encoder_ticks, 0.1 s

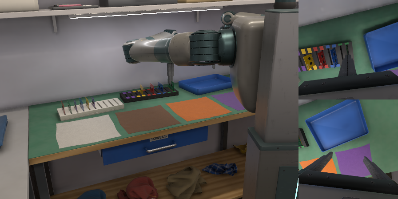R joints 91 8 -83 74 -91 97 -114, 669 29 160, 0 0 -100, 0 -100 0, 128. L joints 78 43 -75 81 80 -95 56, 695 339 73, 0 0 -100, 34 -94 0, 1. Torso joints 653. Base. Camera -877 389 534, 94 5 -34, 4 -100 -4
3082,2136,1107,2890,1008,3156,754,128,2937,2537,1197,2965,2959,962,2685,1,653,0,0,2048

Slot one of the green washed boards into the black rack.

3082,2136,1107,2890,1008,3156,754,128,2930,2537,1196,2964,2955,969,2685,0,653,0,0,2048
